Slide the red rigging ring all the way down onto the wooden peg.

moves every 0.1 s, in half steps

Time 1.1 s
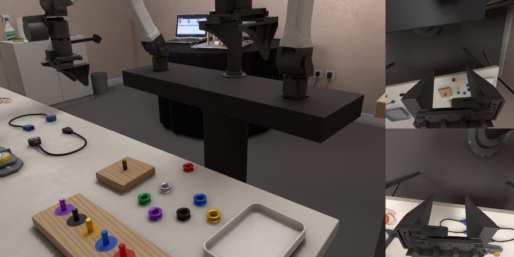C522 R404559506499600500569501428075 L531528421500600499568499427075

L500500500500500500497
L492504494499500502500
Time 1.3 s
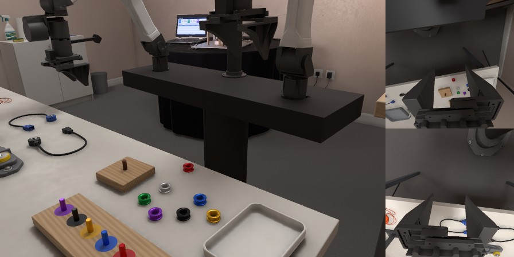C522 R404559506499600500569501428075 L531528420500600499568499427072

L481510483498500503494
L459522461495500506500
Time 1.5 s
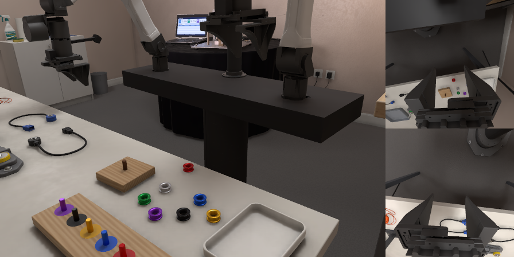C522 R404559506499600500569501428075 L530529420500600499568499427066

L435534437493500510493
L414548419489500514500
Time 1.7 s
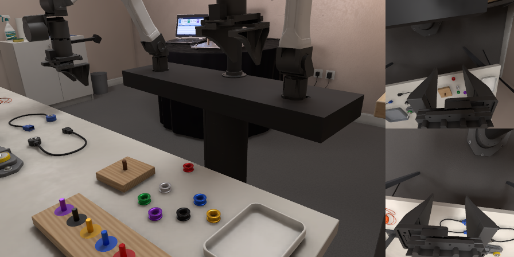C522 R404559506499600500569501428075 L527531416500600499568499427059

L399560405487500517493
L392566400484502521500
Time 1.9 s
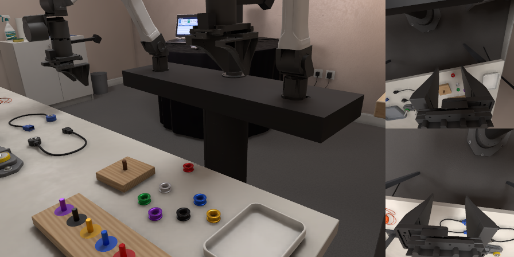C522 R404559506499600500569501428075 L520536410497600497569500427052

L390568396483502522494
L392572397482502524500
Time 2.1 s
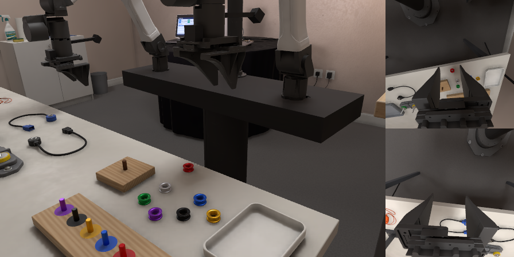C522 R404559506499600500569501428075 L515540405495600495569500427046

L394576401483502522500
L401584409483502522500
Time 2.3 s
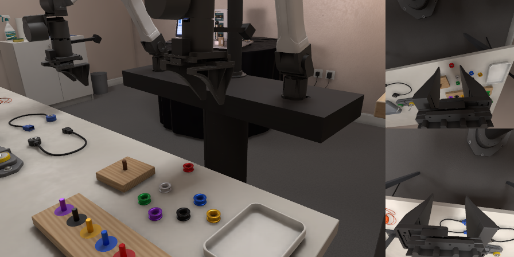C522 R404559506499600500569501428075 L507547397490599491569500427046

L409590418483502522500
L423592429484502521500
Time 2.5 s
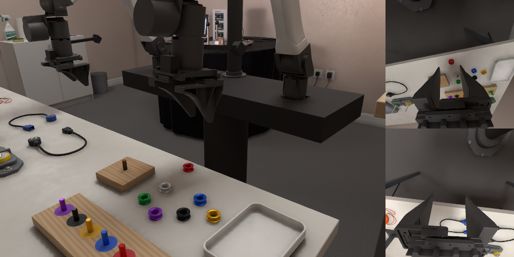C522 R404559506499600500569501428075 L501554392487599489569500427046

L439590441484502521497
L454578455487502517500
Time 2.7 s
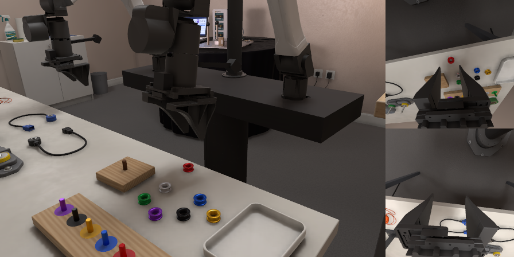C522 R404559506499600500569501428075 L498561389484598486569501427043

L467560467
L473538477490502513500
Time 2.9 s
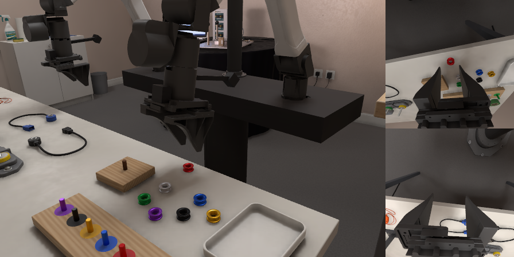C522 R404559506499600500569501428075 L497565387483597485569501427043

L479522481
hold
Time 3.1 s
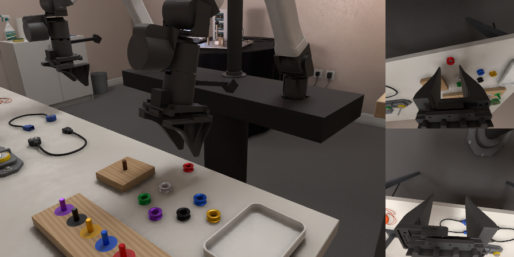C522 R404559506499600500569501428075 L495567386480596483569501427043

L489506492
L494504495499502504496
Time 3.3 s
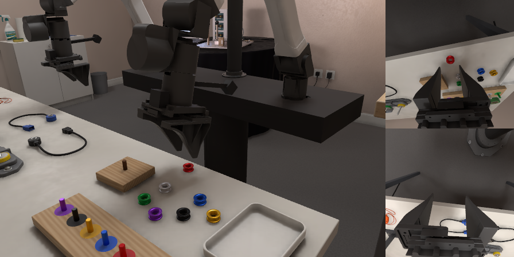C522 R404559506499600500569501428075 L495567385479596482569501427043

L497510498
L500522497500502503495
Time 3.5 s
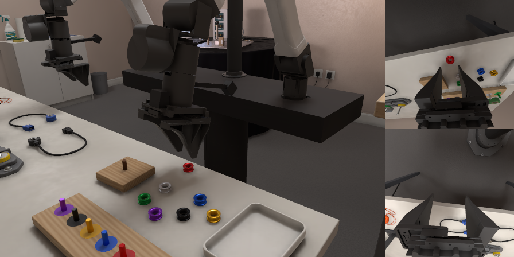C522 R404559506499600500569501428075 L495568385479596482569501427035

L499534494
L498542493499504504500
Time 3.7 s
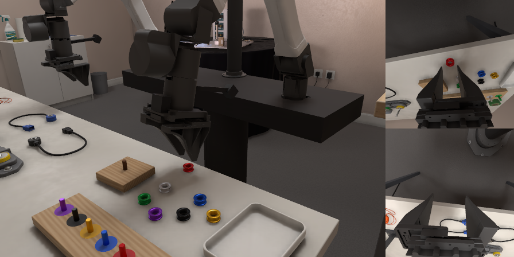C522 R404559506499600500569501428075 L496570385479596482569501428034

L496540492
L493532492
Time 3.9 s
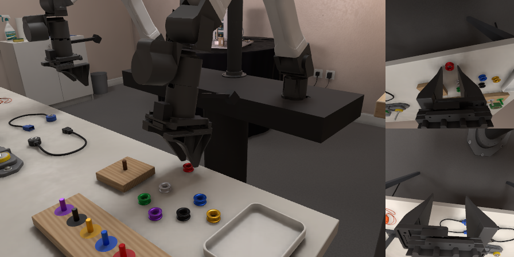C522 R404559506499600500569501428075 L496573385479596483569502427034

L492522491
hold
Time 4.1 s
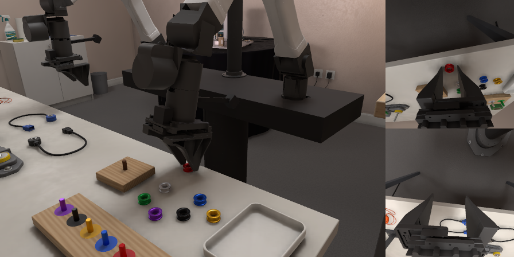C522 R404559506499600500569501428075 L496575385478596482568502427034

hold
L494504498498502503481
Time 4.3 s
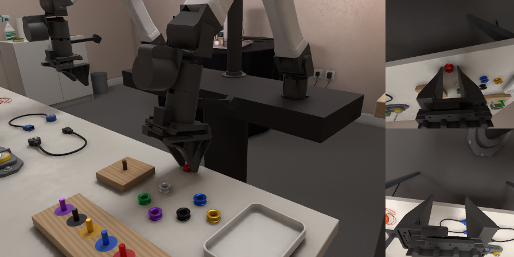C522 R404559506499600500569501428075 L495575384478596482568502427032

L496504499
hold
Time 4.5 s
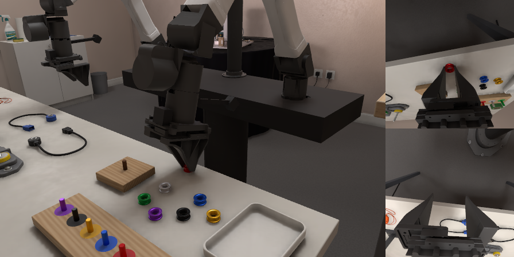C522 R404559506499600500569501428075 L495575384478596481568502427021

hold
hold
L498504499502502501490
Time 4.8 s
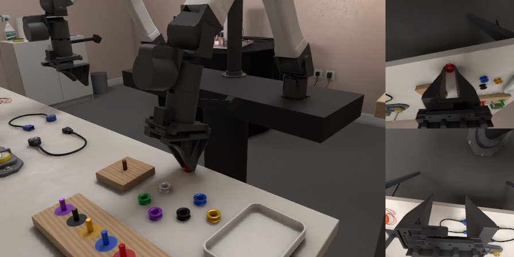C522 R404559506499600500569501428075 L495575384477596481568502427021

hold
hold
L494488501
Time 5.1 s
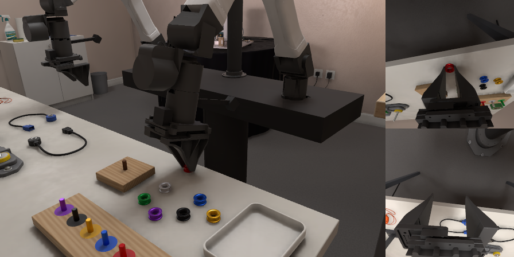C522 R404559506499600500569501428075 L495575384477596482568502427021

L488472499
L471444495
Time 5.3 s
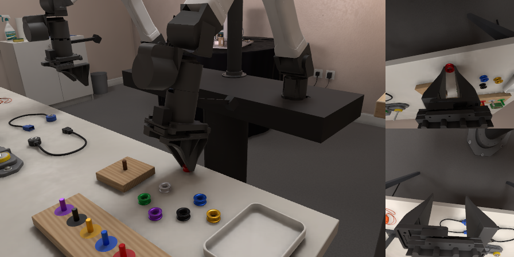C522 R404559506499600500569501428075 L494574384477595481568502427021

L454422495
L428418498
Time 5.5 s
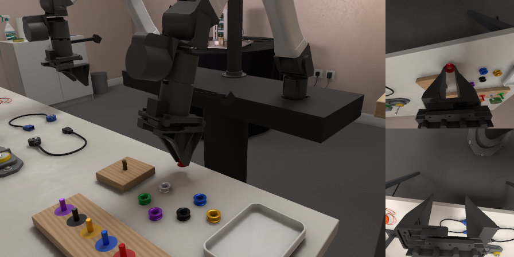C522 R404559506499600500569501428075 L491568382475595480567502426021

L412432503
L410458506
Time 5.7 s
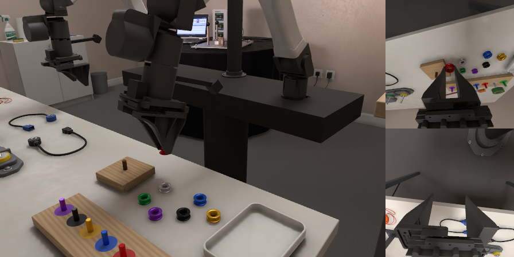C522 R404559506499600500569501428075 L482561380472594479566503425021

L414480504
L430502502508494489500
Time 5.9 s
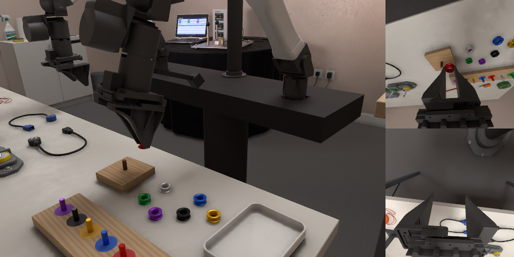C522 R404559506499600500569501428075 L475559379471593479566503425021

L450520502
L478530506
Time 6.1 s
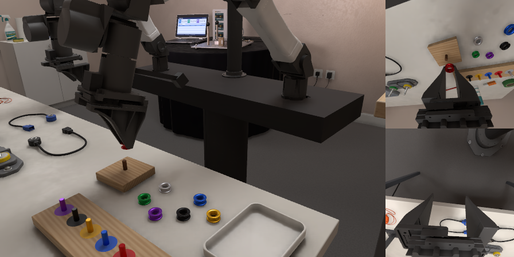C522 R404559506499600500569501428075 L466559378472594480566504425021

L495532506
L506524505
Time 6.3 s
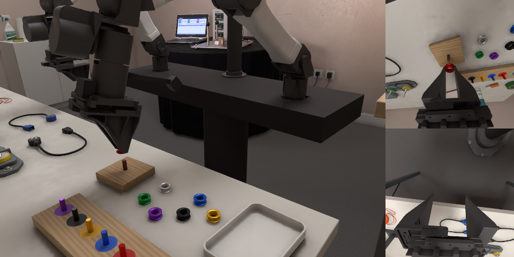C522 R404559506499600500569501428075 L465561379474595481566503425021

L506516502
L504508501
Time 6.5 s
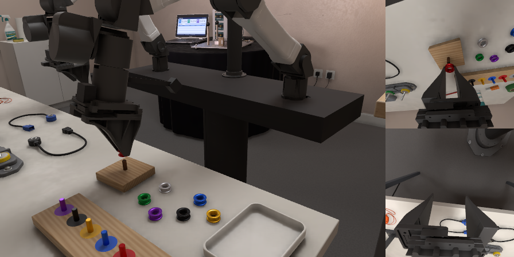C522 R404559506499600500569501428075 L465562379475595482567503426021

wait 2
L499506502
L495510504
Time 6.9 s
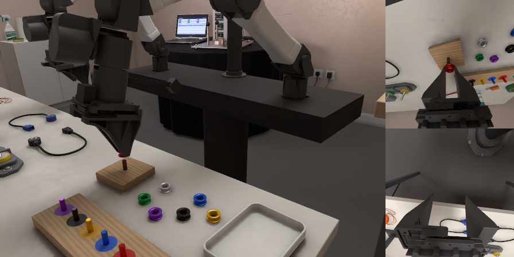C522 R404559506499600500569501428075 L465562379475595482567503426021

L495518504
L498524503
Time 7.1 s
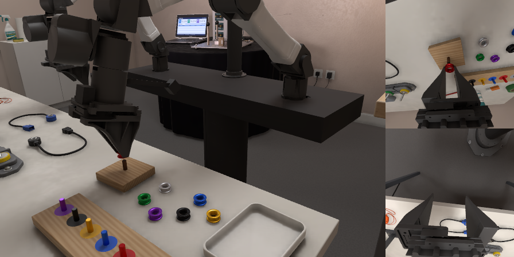C522 R404559506499600500569501428075 L465563379475595482567503426021

L500526503
L500528500
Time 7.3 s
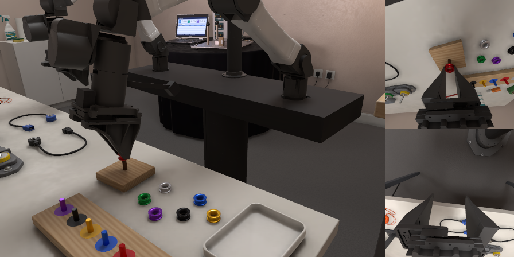C522 R404559506499600500569501428075 L465565380476596483567503426021

L497528498
L495528496
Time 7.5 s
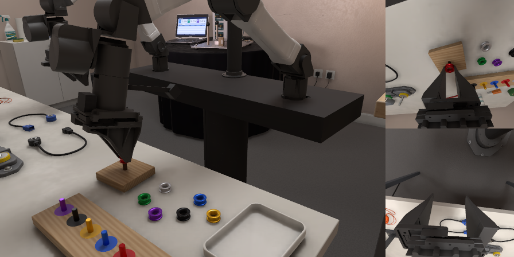C522 R404559506499600500569501428075 L465566380477596483567503426021

L497526498
L497522498
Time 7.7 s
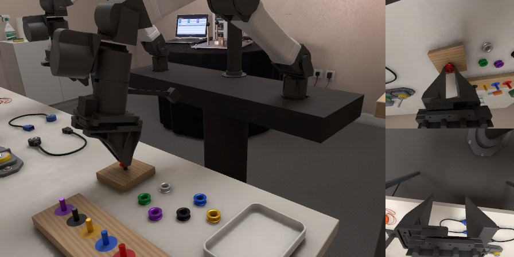C522 R404559506499600500569501428075 L465568380476596483567503426021

hold
hold
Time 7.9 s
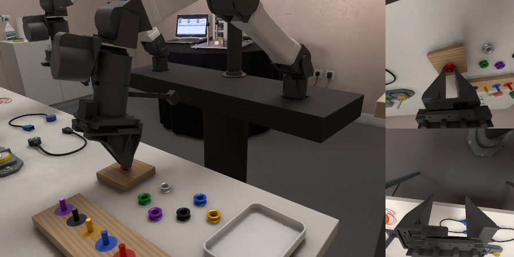C522 R404559506499600500569501428075 L465569380477596483567503426021

hold
hold
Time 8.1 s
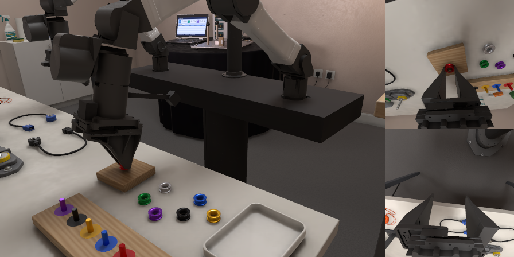C522 R404559506499600500569501428075 L465569380476596482567503426021

L500510497
L501514496
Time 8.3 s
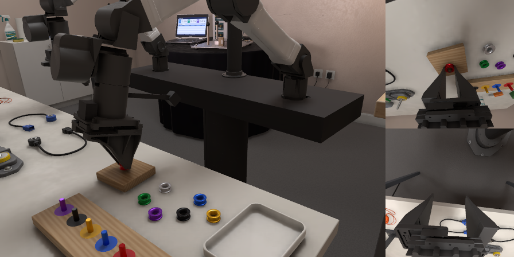C522 R404559506499600500569501428075 L465570380476596482567503426021

L500516497
L498514496
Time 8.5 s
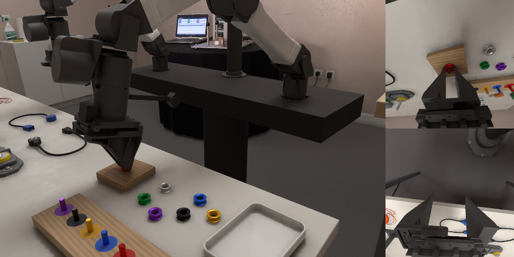C522 R404559506499600500569501428075 L465571380477596483567503426021

hold
hold
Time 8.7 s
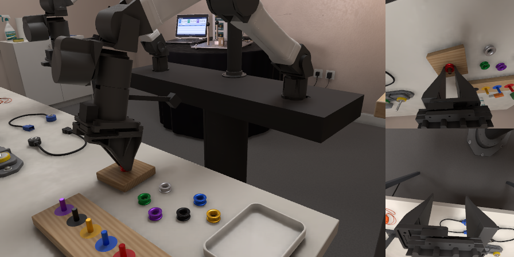C522 R404559506499600500569501428075 L465571380477596483567503426021

L498508496498498499519
hold
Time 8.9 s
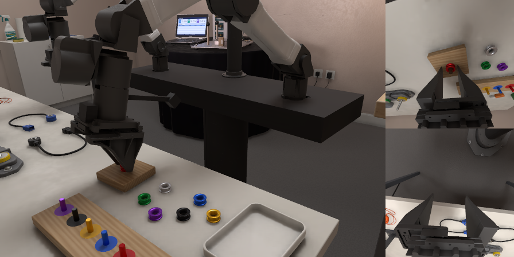C522 R404559506499600500569501428075 L465571380476596483567504426040

hold
L501508496498498499500
L501500496
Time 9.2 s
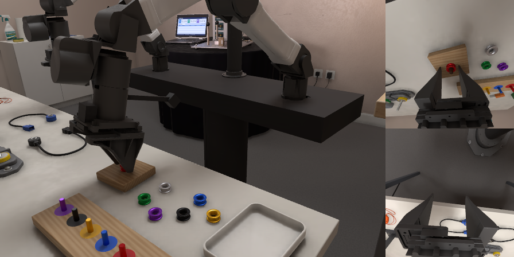C522 R404559506499600500569501428075 L465571380476596483567503426040

L502482497
L507452500498498499508
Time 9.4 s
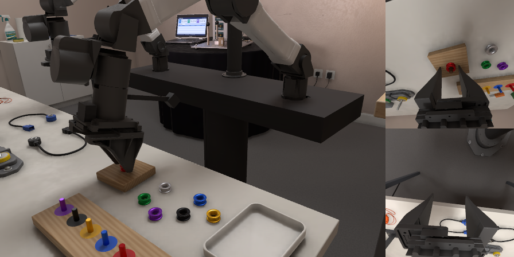C522 R404559506499600500569501428075 L464570380476595482567503426040

L518414509
L533392520500498497504
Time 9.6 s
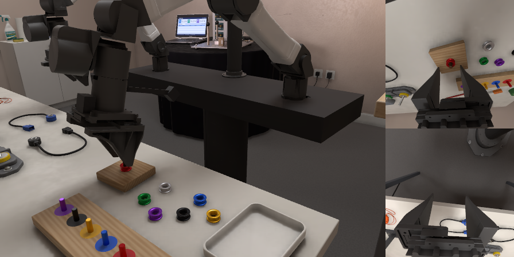C522 R404559506499600500569501428075 L464566380475595482567503426048

L544392531
L550416536
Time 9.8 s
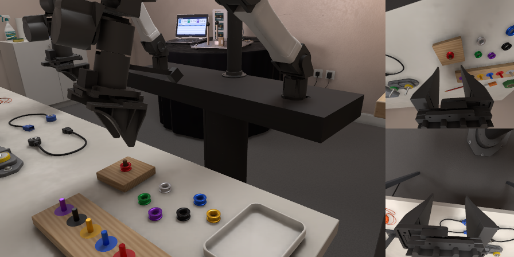C522 R404559506499600500569501428075 L467555381474595480567503426050

L549446535
L538470526
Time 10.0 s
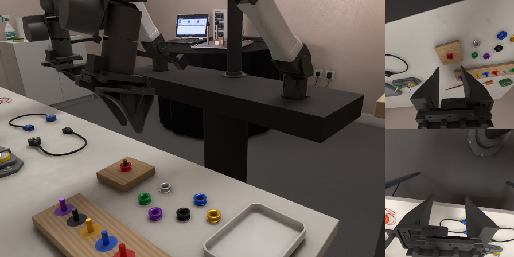C522 R404559506499600500569501428075 L470551384475595481567503426050

L523484515
hold
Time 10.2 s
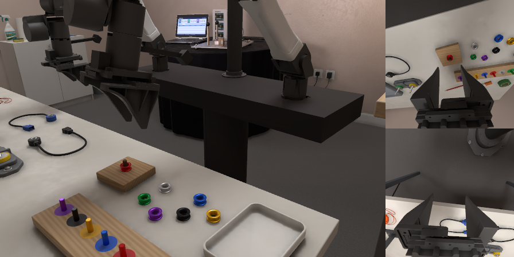C522 R404559506499600500569501428075 L472550385476595482567503426050

hold
hold
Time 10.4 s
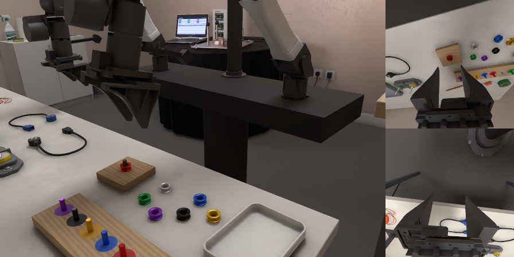C522 R404559506499600500569501428075 L472550385476595482567503426050

hold
hold
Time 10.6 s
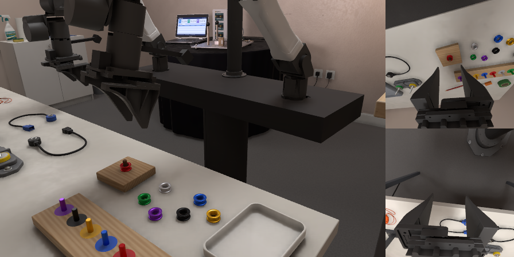C522 R404559506499600500569501428075 L472550385476595482567503426050

hold
hold
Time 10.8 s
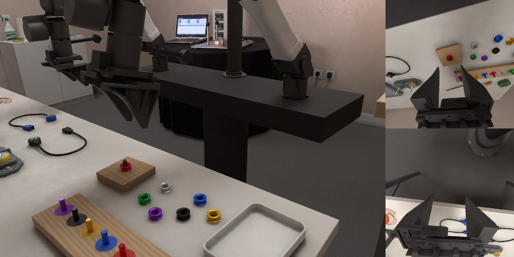C522 R404559506499600500569501428075 L472550385476595482567503426050

hold
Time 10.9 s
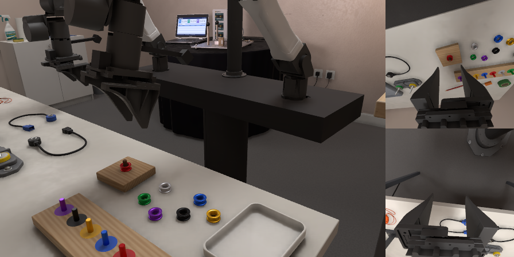C522 R404559506499600500569501428075 L472550385476595482567503426050

hold
hold
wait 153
done
